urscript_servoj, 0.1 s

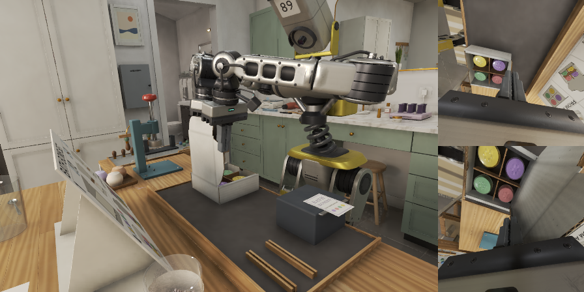R joints 108 24 -103 94 97 -89 121, 470 -98 191, 12 -15 -98, 80 60 1, 2. L joints 90 24 -79 83 94 -91 -31, 494 55 191, 0 -19 -98, 100 0 0, 2. Torso joints 446. Base. Camera 862 592 363, -53 -81 -25, -82 56 -6
servoj([1.8931, 0.4167, -1.8043, 1.6438, 1.6936, -1.5464, 2.1184]) # right
rq_move(250) # right
servoj([1.5718, 0.4171, -1.3838, 1.4428, 1.6464, -1.5947, -0.5357]) # left
rq_move(251) # left
set_torso([0.446])
set_base([0.000, 0.000, 0.0000])

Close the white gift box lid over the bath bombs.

servoj([1.8970, 0.5180, -1.7900, 1.7741, 1.6513, -1.4960, 1.7834]) # right
rq_move(255) # right
servoj([1.5725, 0.4282, -1.3866, 1.4753, 1.6368, -1.5839, -0.4373]) # left
rq_move(255) # left
set_base([0.000, 0.000, -0.0001])
